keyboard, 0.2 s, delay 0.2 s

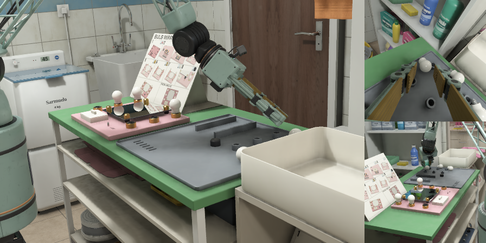R 246 354 1241, 68 64 -36, -31 -20 -93, 46. Base. Camera 430, -2 27 96, 100 7 0

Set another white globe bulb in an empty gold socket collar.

-
